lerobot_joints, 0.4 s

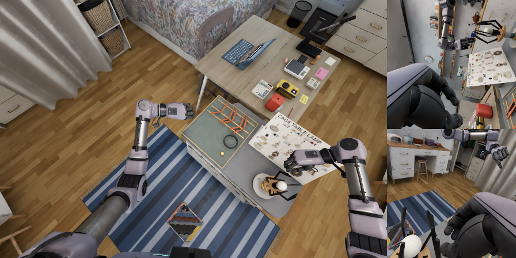R joints 4 50 85 93 -103 -73, 326 -452 292, -34 11 -93, 17 98 5, 12, tips 15 33 124, 22 60 125, 5 61 126, -11 40 65, -27 38 59. L joints 21 1 84 76 -84 -114, 562 47 344, 52 -60 -61, 40 80 -45, 5, tips 15 -32 125, 22 -61 125, 5 -43 74, -11 -40 66, -27 -38 59. Torso joints 639. Base. Head 5 69. Camera 216 5 1006, 36 3 -93, 9 -100 0
{"right_j1.pos": 3.8, "right_j2.pos": 50.2, "right_j3.pos": 84.9, "right_j4.pos": 93.0, "right_j5.pos": -102.9, "right_j6.pos": -72.6, "right_grip.pos": 13, "right_thumb_x.pos": 15.2, "right_thumb_y.pos": 33.0, "right_thumb_z.pos": 124.4, "right_index_x.pos": 21.6, "right_index_y.pos": 60.1, "right_index_z.pos": 125.1, "right_middle_x.pos": 5.0, "right_middle_y.pos": 60.6, "right_middle_z.pos": 125.6, "right_ring_x.pos": -11.4, "right_ring_y.pos": 40.3, "right_ring_z.pos": 64.8, "right_little_x.pos": -27.1, "right_little_y.pos": 37.9, "right_little_z.pos": 58.5, "left_j1.pos": 21.1, "left_j2.pos": 1.1, "left_j3.pos": 84.3, "left_j4.pos": 76.3, "left_j5.pos": -83.8, "left_j6.pos": -114.4, "left_grip.pos": 5, "left_thumb_x.pos": 15.3, "left_thumb_y.pos": -32.4, "left_thumb_z.pos": 124.5, "left_index_x.pos": 21.7, "left_index_y.pos": -60.9, "left_index_z.pos": 125.4, "left_middle_x.pos": 5.0, "left_middle_y.pos": -43.4, "left_middle_z.pos": 74.1, "left_ring_x.pos": -11.3, "left_ring_y.pos": -40.4, "left_ring_z.pos": 65.5, "left_little_x.pos": -27.1, "left_little_y.pos": -37.7, "left_little_z.pos": 59.2, "t1.pos": 638.8, "forward.pos": 0.0, "left.pos": 0.0, "turn_left.pos": 0.0, "pan.pos": 5.1, "tilt.pos": 68.7}

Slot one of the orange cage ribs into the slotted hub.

{"right_j1.pos": 0.3, "right_j2.pos": 50.4, "right_j3.pos": 97.0, "right_j4.pos": 86.1, "right_j5.pos": -88.7, "right_j6.pos": -52.9, "right_grip.pos": 13, "right_thumb_x.pos": 15.4, "right_thumb_y.pos": 33.0, "right_thumb_z.pos": 124.4, "right_index_x.pos": 21.5, "right_index_y.pos": 60.0, "right_index_z.pos": 125.1, "right_middle_x.pos": 5.0, "right_middle_y.pos": 60.5, "right_middle_z.pos": 125.6, "right_ring_x.pos": -11.5, "right_ring_y.pos": 40.1, "right_ring_z.pos": 65.8, "right_little_x.pos": -27.2, "right_little_y.pos": 38.0, "right_little_z.pos": 58.8, "left_j1.pos": 21.1, "left_j2.pos": 1.2, "left_j3.pos": 84.3, "left_j4.pos": 76.4, "left_j5.pos": -83.8, "left_j6.pos": -114.4, "left_grip.pos": 5, "left_thumb_x.pos": 15.4, "left_thumb_y.pos": -32.1, "left_thumb_z.pos": 124.6, "left_index_x.pos": 22.3, "left_index_y.pos": -61.1, "left_index_z.pos": 125.5, "left_middle_x.pos": 5.0, "left_middle_y.pos": -43.4, "left_middle_z.pos": 74.2, "left_ring_x.pos": -11.4, "left_ring_y.pos": -40.4, "left_ring_z.pos": 65.7, "left_little_x.pos": -27.1, "left_little_y.pos": -37.7, "left_little_z.pos": 59.3, "t1.pos": 638.7, "forward.pos": 0.1, "left.pos": -0.1, "turn_left.pos": 0.0, "pan.pos": 5.1, "tilt.pos": 68.7}
